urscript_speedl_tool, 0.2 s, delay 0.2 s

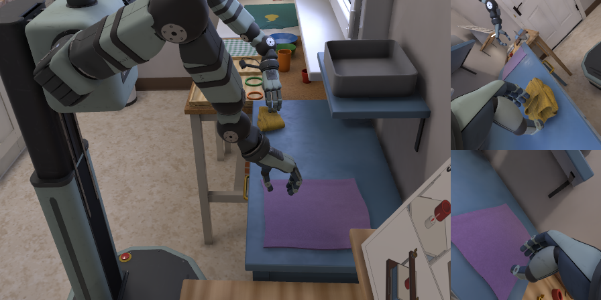R 89 641 789, 1 100 -1, 100 -1 3, 30, tips 12 18 104, 18 61 105, 3 61 106, -11 61 102. L 108 711 1298, 1 99 -12, -13 12 98, 47, tips 12 -10 104, 18 -69 105, 3 -69 105, -11 -70 102. Base. Camera 1537, -3 56 83, 100 6 0

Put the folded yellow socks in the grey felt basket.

speedl(in_tool([0.000, 0.000, 0.000, 0.00, 0.00, 0.00]), a=5) # right
rq_move(160) # right
set_thumb([0.000, 0.000, 0.000]) # right
set_index([0.000, 0.000, 0.000]) # right
set_middle([0.000, 0.000, 0.000]) # right
set_ring([0.000, 0.000, 0.000]) # right
speedl(in_tool([0.000, -0.061, -0.012, 0.10, 0.00, 0.07]), a=5) # left
rq_move(66) # left
set_thumb([0.000, 0.000, 0.000]) # left
set_index([0.000, 0.000, 0.000]) # left
set_middle([0.000, 0.000, 0.000]) # left
set_ring([0.000, 0.000, 0.000]) # left
set_base([0.000, 0.000, 0.00])
